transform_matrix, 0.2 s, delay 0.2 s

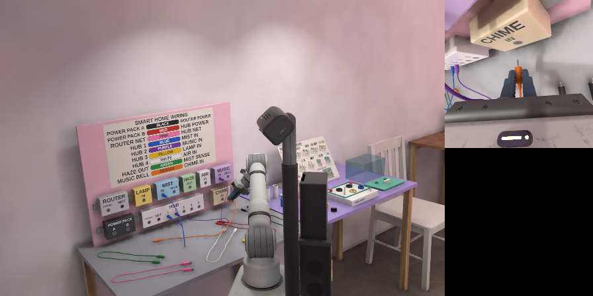R 351 -663 839, 68 6 -73, -53 -64 -55, 11. Base. Camera -231 1455 1691, 27 -93 -25, -96 -26 -6
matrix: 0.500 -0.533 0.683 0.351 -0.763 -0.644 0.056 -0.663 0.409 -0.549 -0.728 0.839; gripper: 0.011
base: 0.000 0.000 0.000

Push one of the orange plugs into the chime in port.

matrix: 0.496 -0.532 0.687 0.364 -0.762 -0.645 0.051 -0.664 0.416 -0.548 -0.725 0.832; gripper: 0.000
